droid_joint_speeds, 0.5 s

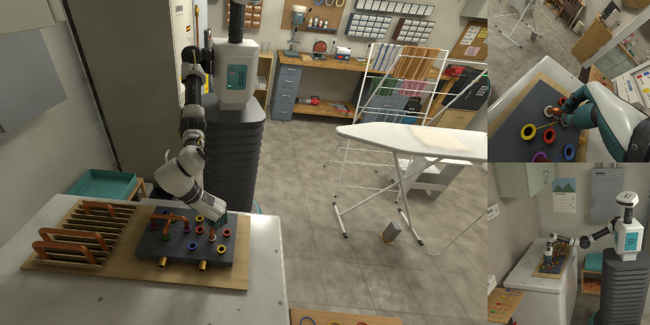R joints 54 3 56 38 -98 -68, 618 -159 101, 1 0 -100, 26 97 0, 2, tips 15 38 125, 24 54 126, 6 55 126, -10 40 66, -22 40 59. Torso joints 390. Base. Camera 1068 -203 695, -77 21 -61, 20 98 8

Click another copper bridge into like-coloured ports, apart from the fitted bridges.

[0.01, 0.00, -0.11, 0.00, 0.07, -0.06, 1.00, 0.002, 0.018, -0.006, 0.000, 0.004, -0.004, 0.000, -0.001, -0.003, 0.000, 0.000, -0.004, 0.002, 0.000, -0.002, 0.000, 0.000, 0.000, 0.000]
